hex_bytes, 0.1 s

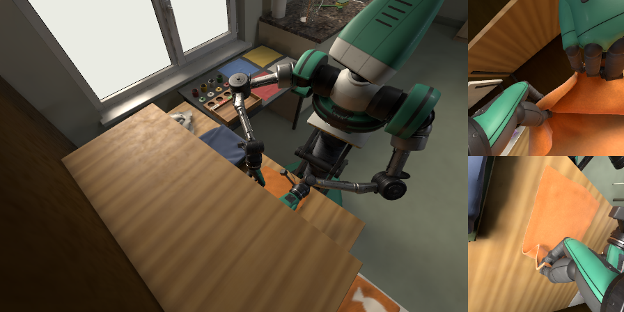R 0 842 406, -54 61 -58, 69 71 11, 0, tips 15 42 125, 21 49 125, 5 51 125, -12 47 122, -28 49 110. L 97 855 290, -54 68 -50, 49 74 47, 0, tips 15 -42 124, 23 -51 126, 7 -50 125, -13 -47 121, -28 -49 109. Base. Camera 949, -5 81 58, 100 6 0

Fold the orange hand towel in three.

8108087EF7ED800809FFF8008008008008008008008008008008008008008008007ED80C7BE800800800FFF800800800800800800800800800800800800800800800800800800
